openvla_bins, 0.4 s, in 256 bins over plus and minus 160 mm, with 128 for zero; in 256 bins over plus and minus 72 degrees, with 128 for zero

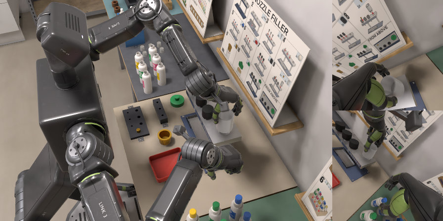R 161 175 1039, 5 67 74, 81 -46 37, 45, tips 15 17 124, 24 77 125, 7 77 125, -10 40 65, -21 39 59. L 199 18 1186, 4 68 74, -86 40 -31, 62, tips 15 -8 124, 24 -85 126, 6 -85 125, -10 -40 66, -21 -39 60. Base. Camera 1151, -5 -67 -74

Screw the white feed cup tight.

128 128 128 128 128 128 120 128 128 128 128 128 128 128 128 128 128 128 128 128 128 128 129 127 129 125 89 86 130 128 125 128 128 134 128 128 134 128 128 128 128 128 128 128 128 128 128
